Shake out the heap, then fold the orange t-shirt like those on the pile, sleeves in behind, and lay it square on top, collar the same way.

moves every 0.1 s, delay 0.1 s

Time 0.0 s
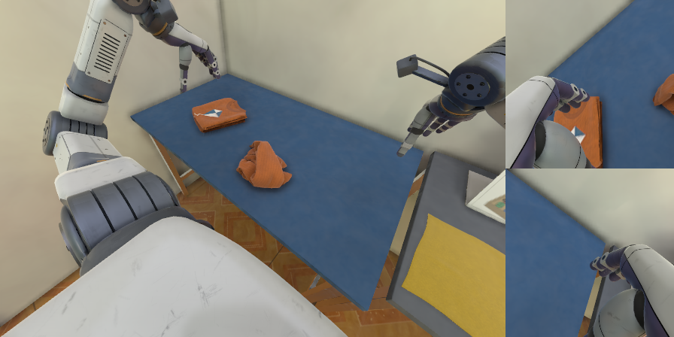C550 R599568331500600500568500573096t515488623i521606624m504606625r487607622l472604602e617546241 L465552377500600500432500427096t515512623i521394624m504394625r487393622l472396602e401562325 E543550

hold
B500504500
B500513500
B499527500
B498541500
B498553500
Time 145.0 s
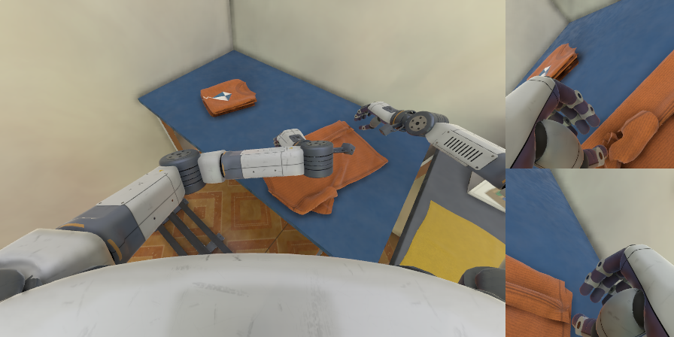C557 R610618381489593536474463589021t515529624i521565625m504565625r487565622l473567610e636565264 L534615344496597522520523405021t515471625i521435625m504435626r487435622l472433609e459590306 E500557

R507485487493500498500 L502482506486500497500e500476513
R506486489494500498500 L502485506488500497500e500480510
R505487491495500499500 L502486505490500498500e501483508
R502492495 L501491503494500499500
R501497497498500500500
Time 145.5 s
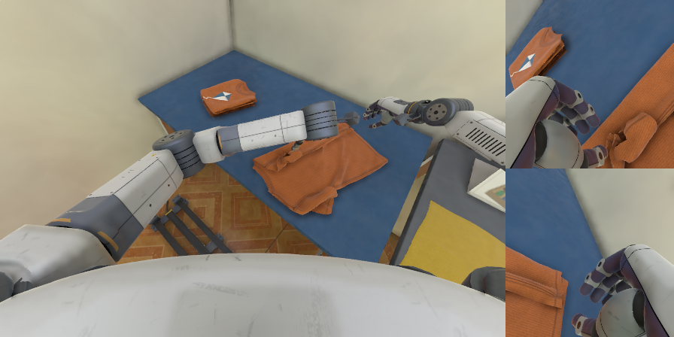C557 R613611375492596525473474593021t515529624i521565625m504565625r487565622l473567610e638559261 L535607345500600501520501402021t515471625i521435625m504435626r487435622l472433609e459579312 E500557

L500500501499500500500
hold
hold
L498502501t500503500i500497501m500497500r500497500l500497500e497498501
L496505503500499500500e495496502
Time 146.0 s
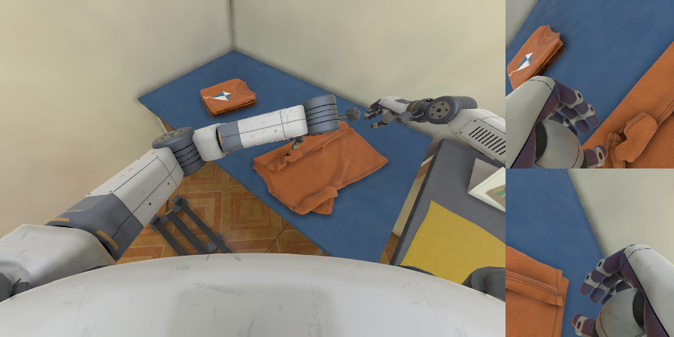C557 R613610374493597524473475593021t515529624i521565625m504565625r487565622l473567610e638559261 L535607346500600500520500402021t515471625i521435625m504435626r487435622l472432609e460578312 E500557

L494508505500498500500i500498500e493495503
L494510506500498500500e493495503
L493513507500497500500e492494504
L491515508500496500500e491493504
L491519509500495500500e491492504
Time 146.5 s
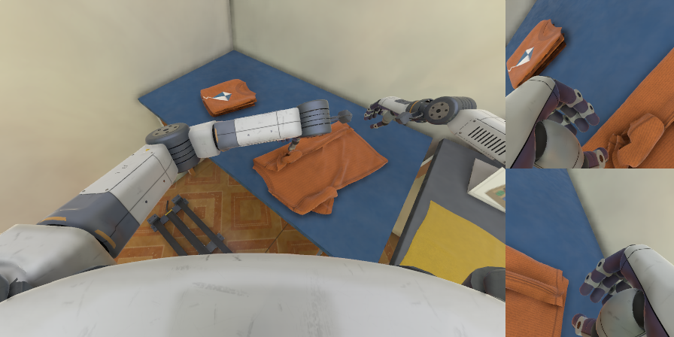C557 R613611374493597524473475593021t515529624i521565625m504565625r487565622l473567610e638558261 L532612348500600500524500403027t515474625i521433625m504432626r487432622l472430609e456576314 E500557

L492520508500496500500e493493503
L493523506500495500500e496493503
L495522504500495500500e499495502
L498521502e501499500
L500520500
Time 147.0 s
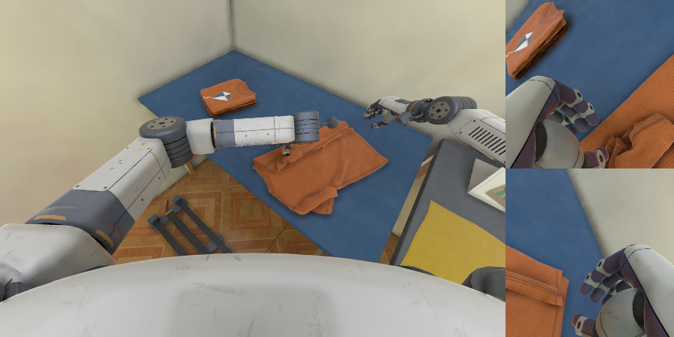C557 R613611374493597524473475593021t515529624i521565625m504565625r487565622l473567610e638559261 L529622352500600500532500405027t515474625i521433625m504432626r487432622l472430609e454573315 E500557

L500517500
L500514500
L500510500
L500509500
L500505500
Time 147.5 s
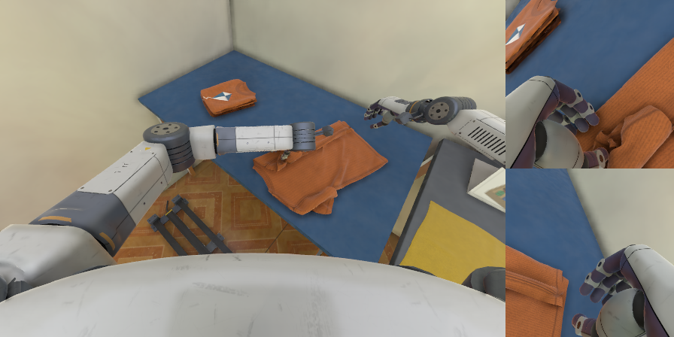C557 R613611374493597524473475593021t515529624i521565625m504565625r487565622l473567610e638559261 L529630352500600500532500405027t515474625i521433625m504432626r487432622l472430609e454576314 E500557

hold
hold
Lt500493500i500505500m500506500r500506500l500505500
hold
L500500499i500505500m500506500r500506500l500505500
Lt500494500i500505500m500506500r500506500l501506500
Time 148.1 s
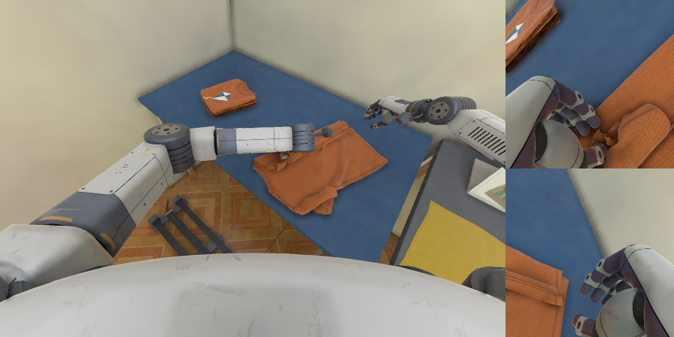C557 R613611374493597524473475593021t515529624i521565625m504565625r487565622l473567610e638559261 L529630352500600500532500405017t515469625i521437625m504437626r487437622l472434609e454576314 E500557

Lt500495500i500505500m500506500r500506500l501506500
Lt500495500i500505500m500506500r500506500l500506500
Lt500494500i500505500m500506500r500506500l500506500
Lt500494500i500505500m500506500r500506500l500505500
Lt500494500i500506500m500506500r500506500l500506500
